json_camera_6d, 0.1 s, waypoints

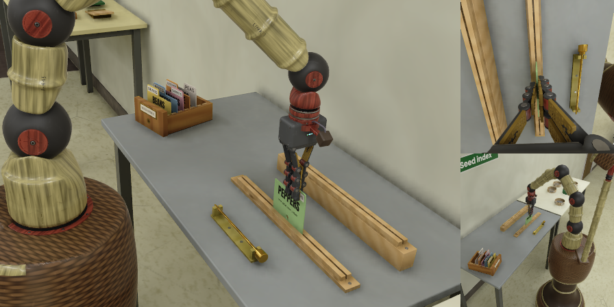R 148 80 1234, -4 88 48, -88 20 -43, 3. Base. Camera 775, 4 -88 -48
{"arm": {"position": [0.148, 0.080, 1.234], "rotation": [0.476, 0.434, -0.765, -0.879, 0.199, -0.433], "gripper": 0.003}, "base": [0.000, 0.000, 0.000]}

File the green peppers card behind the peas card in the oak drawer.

{"arm": {"position": [0.149, 0.068, 1.230], "rotation": [0.482, 0.443, -0.756, -0.875, 0.197, -0.443], "gripper": 0.000}, "base": [0.000, 0.000, 0.001]}
